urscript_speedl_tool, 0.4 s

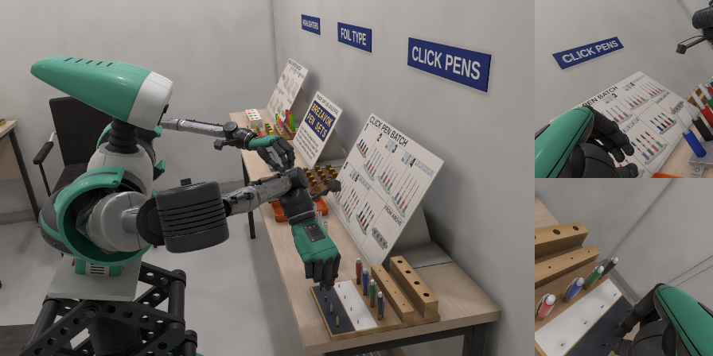R 74 583 777, 0 100 0, 45 0 -89, 0, tips 15 40 125, 16 55 126, 6 45 65, -10 41 58, -22 41 52. L 8 507 1245, 51 74 -44, -63 67 39, 8, tips 15 -35 125, 21 -58 125, 4 -59 126, -12 -59 122, -28 -61 110. Base. Camera 1446, -3 40 92, 100 8 0

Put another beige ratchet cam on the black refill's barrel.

speedl(in_tool([0.040, -0.077, -0.180, -0.02, -0.02, 0.19]), a=5) # right
rq_move(255) # right
set_thumb([0.000, 0.000, 0.000]) # right
set_index([0.000, 0.000, 0.000]) # right
set_middle([0.000, 0.000, 0.000]) # right
set_ring([0.000, 0.002, -0.002]) # right
set_little([0.000, 0.000, 0.000]) # right
speedl(in_tool([0.000, 0.000, 0.000, 0.00, 0.00, 0.00]), a=5) # left
rq_move(233) # left
set_thumb([0.000, 0.000, 0.000]) # left
set_index([0.000, 0.000, 0.000]) # left
set_middle([0.000, 0.000, 0.000]) # left
set_ring([0.000, 0.000, 0.000]) # left
set_little([0.000, 0.000, 0.000]) # left
set_base([0.000, 0.000, 0.000])
